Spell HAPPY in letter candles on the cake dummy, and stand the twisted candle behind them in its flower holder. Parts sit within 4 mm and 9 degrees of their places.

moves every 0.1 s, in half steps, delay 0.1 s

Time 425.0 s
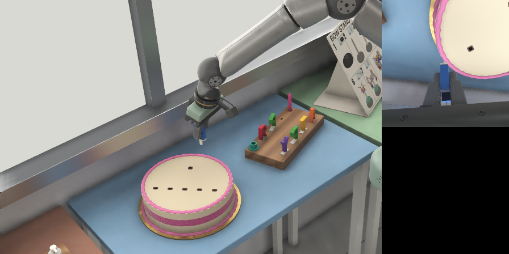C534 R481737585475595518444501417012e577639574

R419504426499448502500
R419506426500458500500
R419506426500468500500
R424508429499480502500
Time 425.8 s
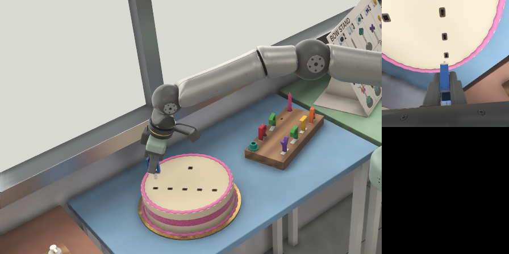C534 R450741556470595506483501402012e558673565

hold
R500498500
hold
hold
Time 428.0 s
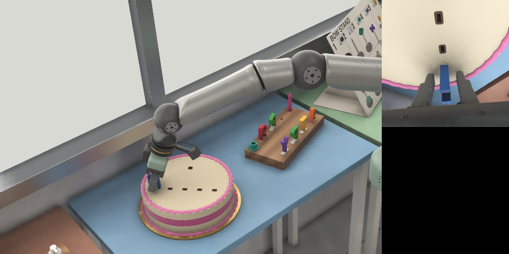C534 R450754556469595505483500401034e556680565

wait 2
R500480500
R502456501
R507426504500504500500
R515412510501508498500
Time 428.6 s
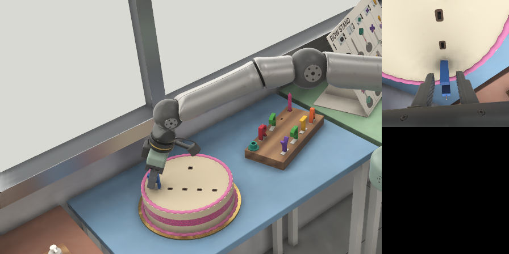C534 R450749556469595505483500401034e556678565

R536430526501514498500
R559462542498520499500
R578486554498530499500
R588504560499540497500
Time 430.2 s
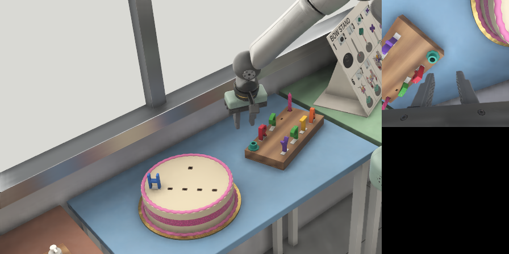C534 R519742603495597524402500480034e590627573

R591512559496548498500
R591512559498548499500
R592512557498544499500
R590510556497540501500
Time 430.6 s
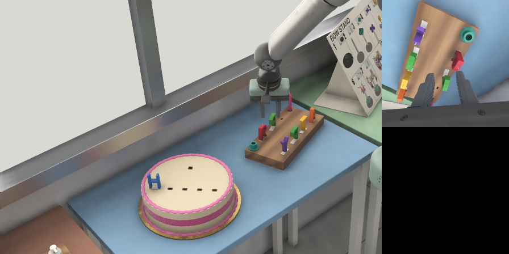C534 R540744616504597522402500518034e596623576

R588512560497534501500
R589514558498526499500
R584518555500514500500
R576520549500506500500
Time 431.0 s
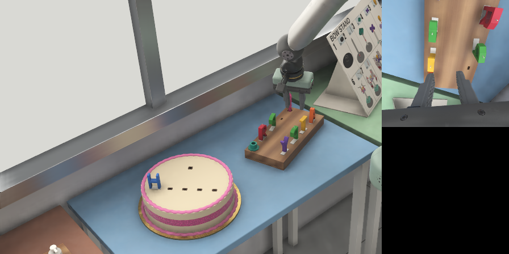C534 R560747629509598519410500543034e601621581

R554520535
R528518519501502498500
R511510508
R504502502500500500500
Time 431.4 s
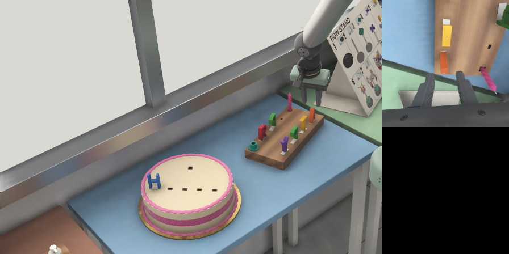C534 R572752637509598518411500546034e602621587

hold
hold
R500524500
R500548500
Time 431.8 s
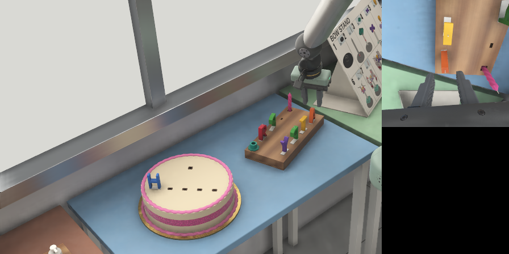C534 R573752637509598518411500546034e602621587

R498554499
R500548500
R500534500
R500520500
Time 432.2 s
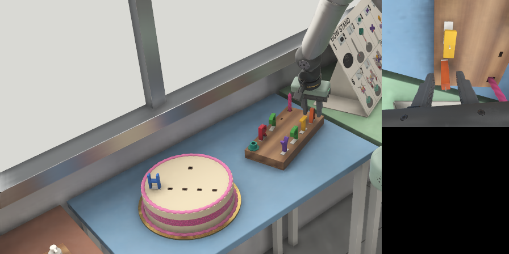C534 R573763637510598518411500546034e594627590

R500508500
hold
hold
R500500500500500500476
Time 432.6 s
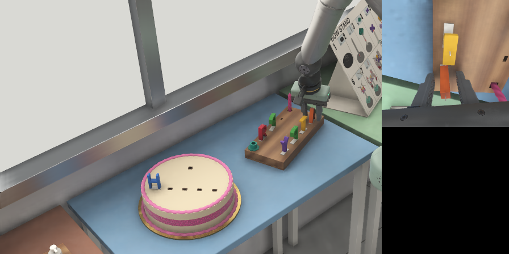C534 R573765637510598518411500546034e592628591

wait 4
R500500500500500500497
hold
hold
R500476500
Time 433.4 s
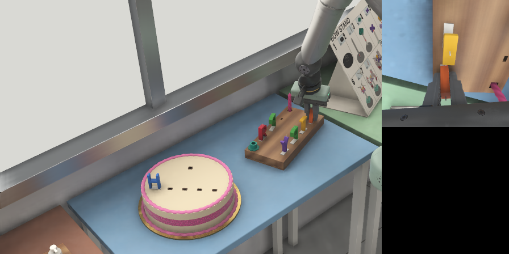C534 R573765637509598518411500546012e592628591

R500450500
R497428496500498500500
R489416492500496500500
R472416481500488500500
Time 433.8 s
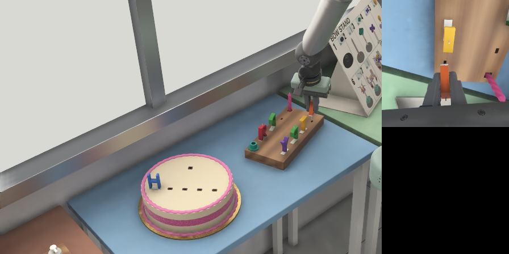C534 R572756637509598518411500545012e599623588

R452426466500480500500
R434444454501470498500
R422462446501462498500
R416480440500456500500
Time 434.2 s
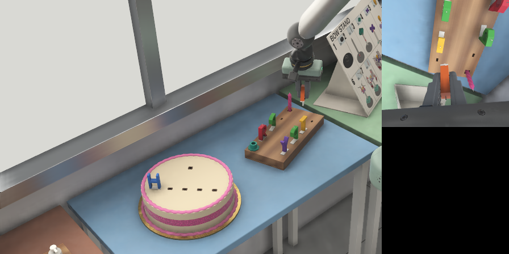C534 R562739630506598520405500531012e609616580

R414490440499452502500
R414498440500452500500
R413502437500452500500
R413502437500450500500
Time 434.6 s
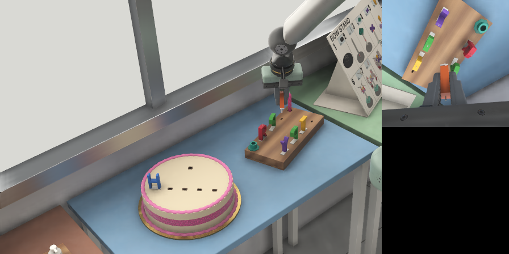C534 R544736616499598521400500496012e605618577

R415502438500450500500
R415502438498452499500
R413502437497452501500
R413502437499450502500
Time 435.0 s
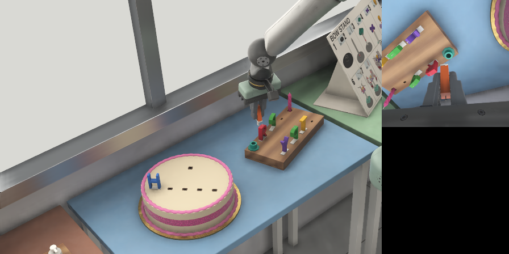C534 R524736602492598519409501458012e597622575

R415502438500450500500
R415502438500452500500
R413502437499452502500
R414502435499450502500
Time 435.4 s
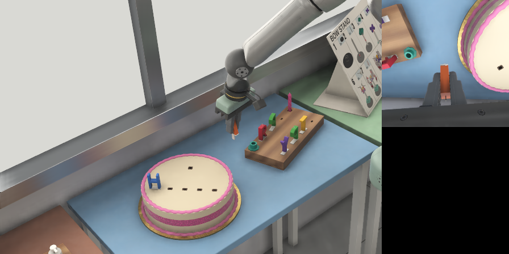C534 R505737588486598514431501427012e588629575

R415502438500450500500
R415502438500454500500
R416502436499460502500
R416504436499468502500
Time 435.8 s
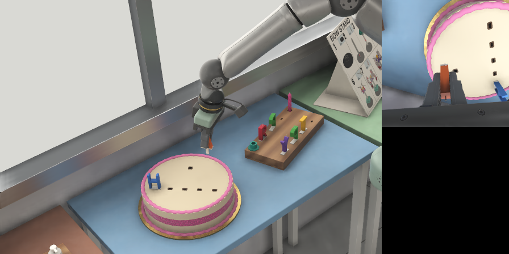C534 R486737573482598508463501407012e577639575

R417506439499476502500
R420510441499486502500
R430512448502494501500
R451516463
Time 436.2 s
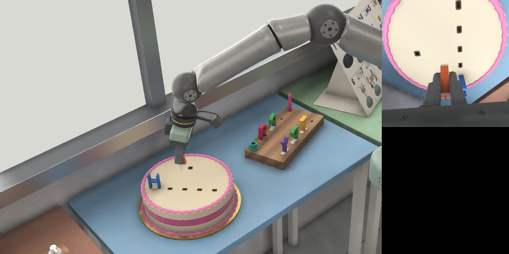C534 R467739560480598504482500402012e565656570

R473518482499500502500
R489510494
hold
hold
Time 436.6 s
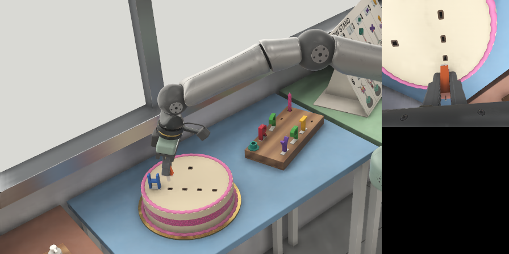C534 R460742554480598504482500402012e560667566

hold
R499510502
R499522502
R499526502
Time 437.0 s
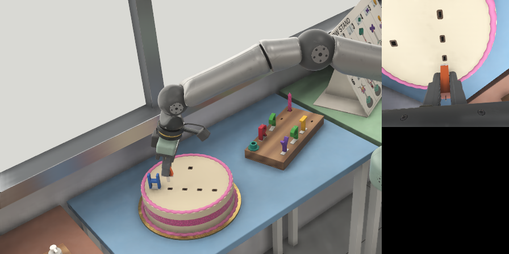C534 R460743554480598504482500402012e560667566

R500522500
R500520500
R500518500
R500520500
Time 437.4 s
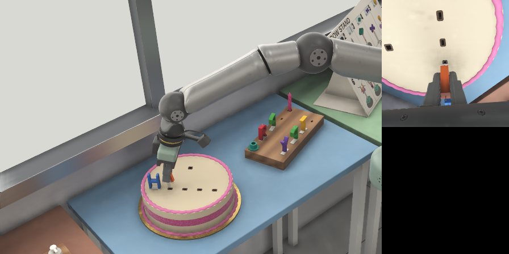C534 R460748554480598504482500402012e559669566

R500524500
R500524500
R500516500
R500510500
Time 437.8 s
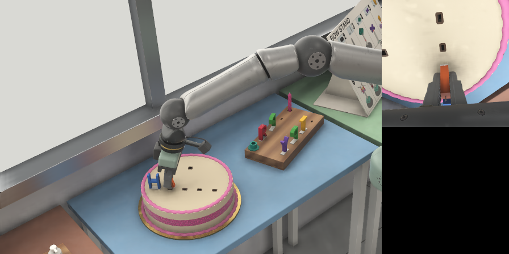C534 R460753554480598504482500402012e558671566

hold
hold
R500502500500500500522
hold
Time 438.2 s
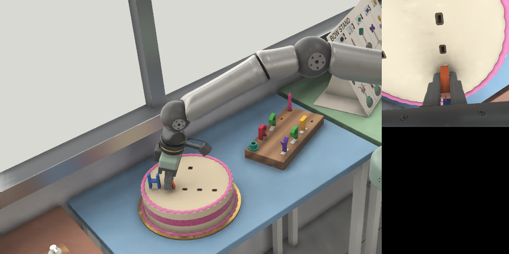C534 R460754554480598504482500402012e558671566

hold
hold
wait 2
R500478500
R500454500
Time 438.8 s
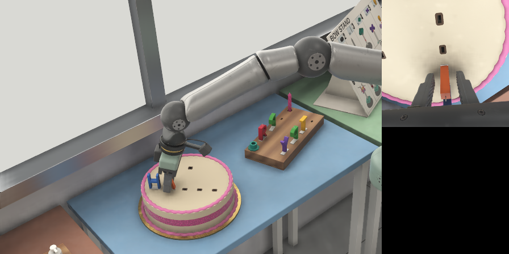C534 R460754554480598504482500402034e558671566

R507426504500506500500
R517414511500514500500e522446509
R541432526500526500500
R562466541500538500500
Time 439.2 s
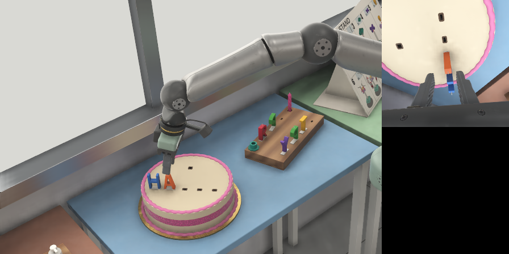C534 R463737556479598505475500403034e561663567

R577492551500552500500
R588508557501564498500
R594514558501568498500
R594514558500568500500
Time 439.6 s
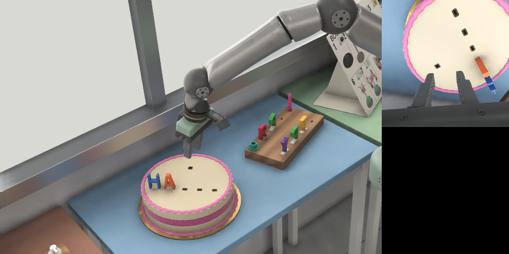C534 R481737568484598513437500423034e572645569

R594514558500570500500
R594516558500570500500
R595516556500568500500
R595514556499568497500
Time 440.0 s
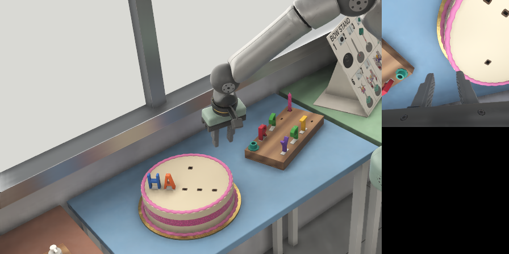C534 R502740581492598520406499466034e582634567

R595514556499568497500
R593516555500568500500
R593516555500568500500
R593514555501566498500
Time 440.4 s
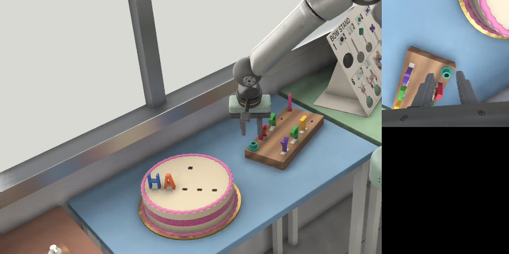C534 R524743594503598520402499519034e588628567

R593516555501556498500
R592518553500544500500
R586520552500528500500
R577524547501514498500
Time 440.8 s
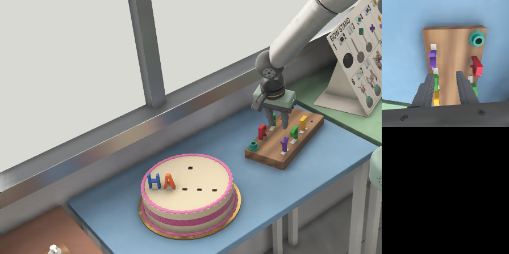C534 R544747606511598517417500555034e594624570

R553522532501506498500
R531518518
R513510509
hold
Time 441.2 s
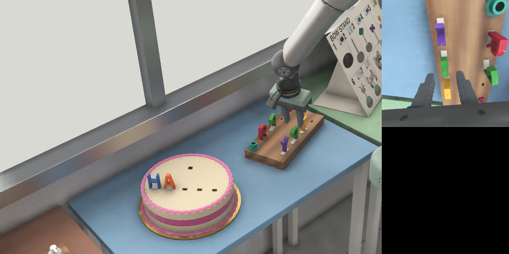C534 R555752612512598517419500559034e595623573

R498500499
hold
R500504500
R500524500
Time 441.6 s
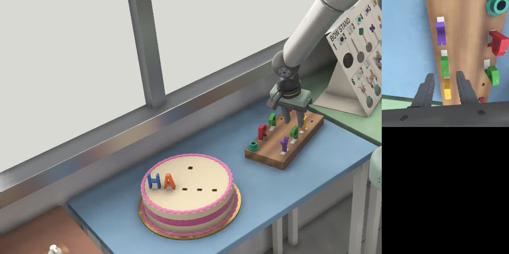C534 R555752612512598517419500559034e595623573

R498544499
R498552499
R500550500
R500536500
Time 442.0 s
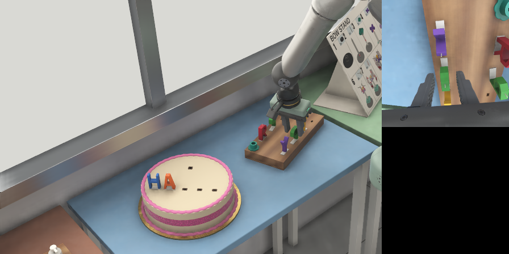C534 R555761612513598517419500559034e589628574

R500520500
hold
R500502500
R500500500500500500476
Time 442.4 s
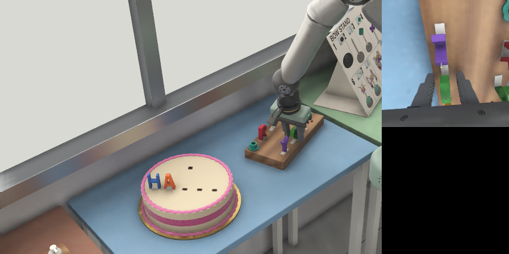C534 R555765612513598517419500559034e586631574

hold
hold
hold
hold
R500500500500500500497
R500500500500500500507
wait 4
R500476500
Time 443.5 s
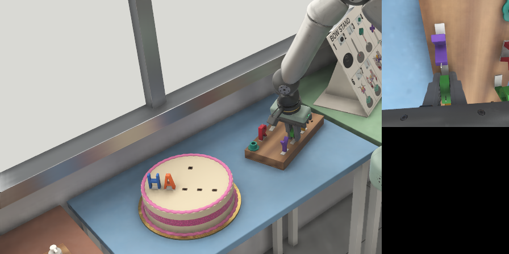C534 R555765612513598517419500559012e585631574

R498450499
R497430496500498500500
R489418494500492500500
R473416482500478500500
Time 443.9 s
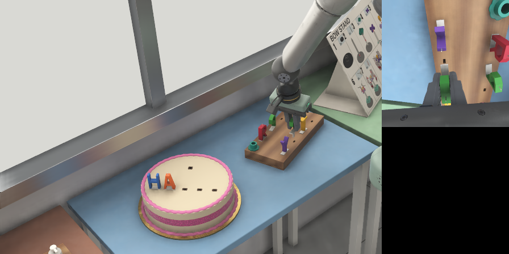C534 R554753612512598517418500558012e592625573

R453424469500464500500
R433444456498448499500
R421462448498436499500
R415480442501430498500
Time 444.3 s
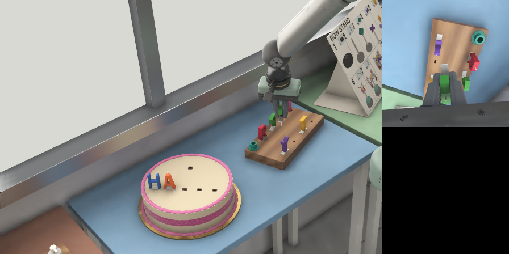C534 R542738604506598520404500528012e601619570

R412492440500430500500
R412498440500430500500
R413500441499430502500
R412502439499428502500
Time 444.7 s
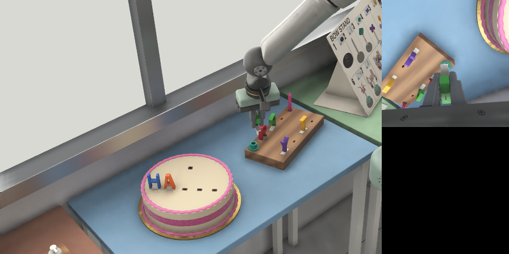C534 R523736590495598520404501473012e597622569

R412504439500428500500
R412502439500430500500
R413502437499430502500
R415504438499430502500
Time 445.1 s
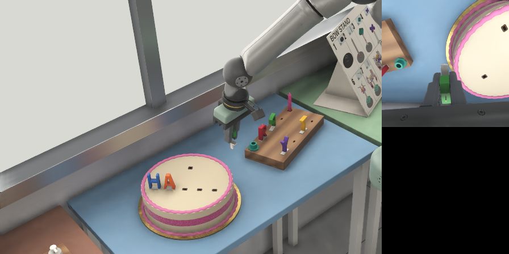C534 R503737576485598515432501427012e588628570

R415504438500432500500
R415504438500442500500
R417506439499454502500
R420510442499472502500
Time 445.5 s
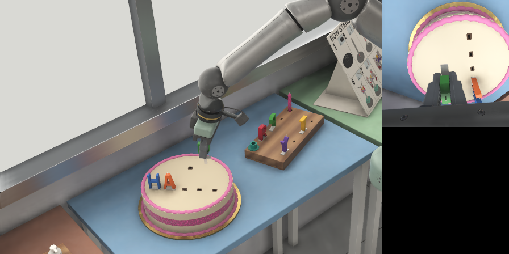C534 R484737562480598506474501404012e577639572

R429514450500488500500
R453518464
R477518484
R491510495
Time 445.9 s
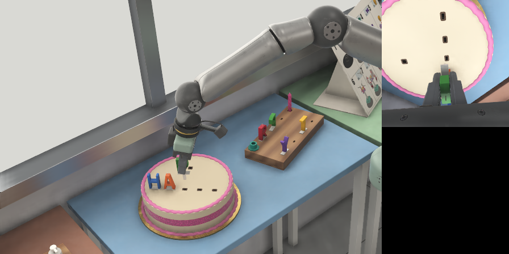C534 R471741553480598504483500401012e567653567

hold
hold
hold
R500512500
R501522498
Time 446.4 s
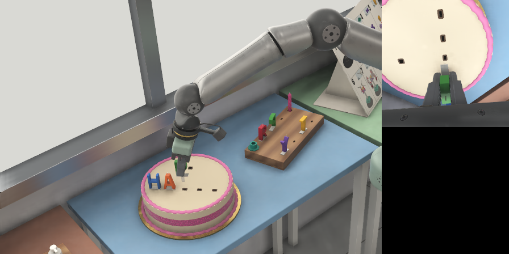C534 R470742553480598504483500402012e566654567

R501526498
R502524501e495510509
R502520501
R500518500
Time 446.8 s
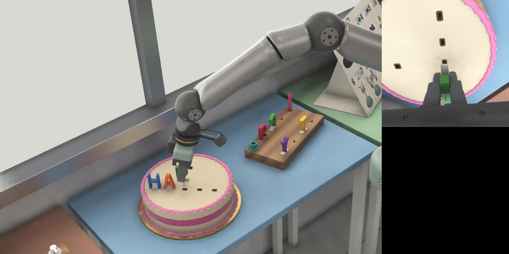C534 R470747552480598504483500402012e565656567

R499518497
R500522500
R500522500
R500520500
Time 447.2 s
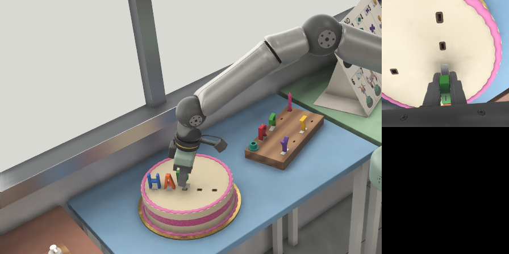C534 R471751552480598504483500402012e564658568

hold
R500502500
hold
hold
R500500500500500500522
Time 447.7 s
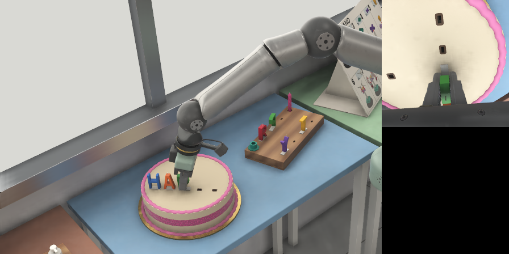C534 R471754552480598504483500402012e563659568

hold
hold
hold
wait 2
R500482500
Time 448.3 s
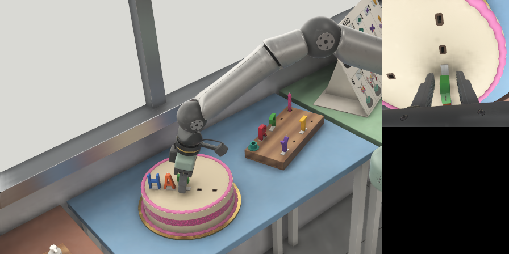C534 R471754552480598504483500402034e563659568

R500458500
R504430505500506500500
R510416514500514500500
R528430533500524500500
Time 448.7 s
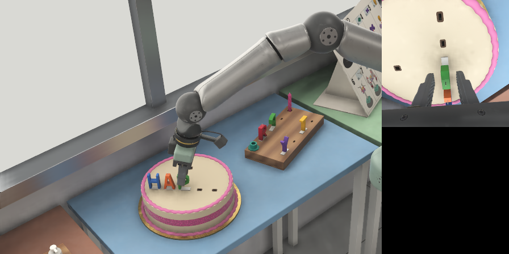C534 R471745553480598504481500402034e565655568

R545460553500534500500
R559490569500548500500
R566508577500560500500
R568516581500564500500
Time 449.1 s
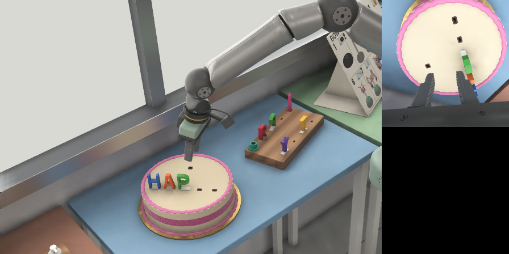C534 R480735564481598510455500411034e574643570

R570516582500564500500
R571514580500564500500
R569514579501562498500
R569516579501562498500
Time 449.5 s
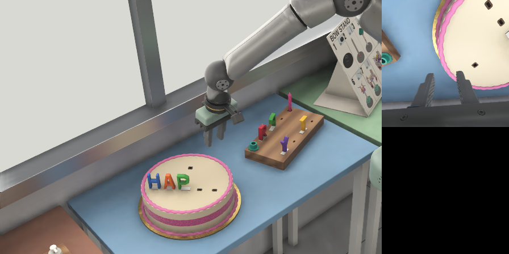C534 R496739582487598517418499443034e581635570

R571516580500564500500
R570514577500564500500
R570514577500564500500
R570516577500562500500
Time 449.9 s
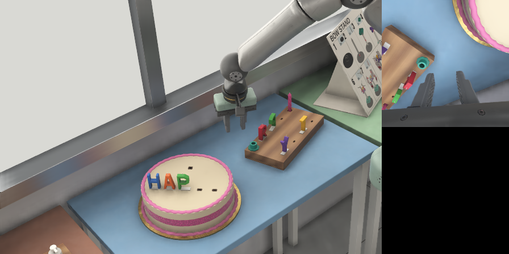C534 R512742600497598521401500489034e585631572

R572516578500560500500
R570518577501552498500
R568518576501542498500
R562522571500526500500
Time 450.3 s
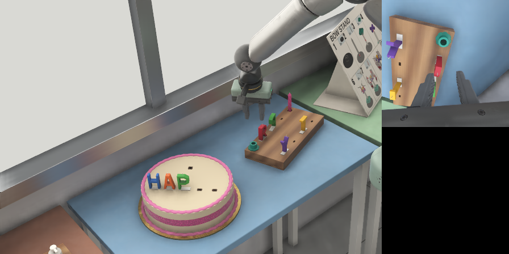C534 R527746617507598520406500534034e586630576

R557522564500512500500
R539522545
R523518525
R509510509
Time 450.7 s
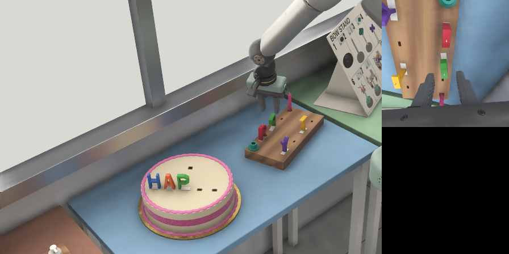C534 R539751631509598519411500546034e587630583

hold
R500500500
hold
R500504500
R498524499
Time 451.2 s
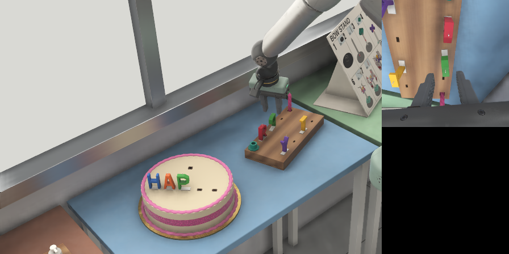C534 R541752632510598519411500546034e587631583

R497544501
R497552501
R500548500
R501536498
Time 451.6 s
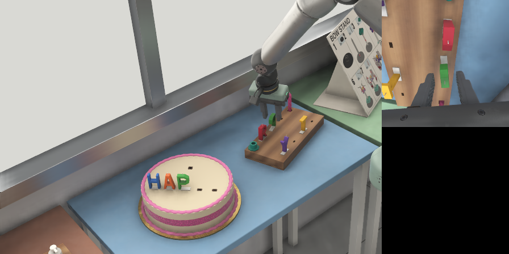C534 R540760632510598519411500546034e583635585

R500522500
R500508500
hold
hold
